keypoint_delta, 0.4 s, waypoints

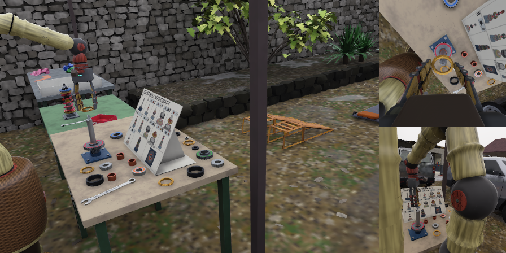R -531 402 1468, -1 100 -9, 100 1 -4, 63. Base. Camera 670, -3 35 94, 100 7 0

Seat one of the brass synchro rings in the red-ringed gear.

R503620504507496472489495473 B500500500
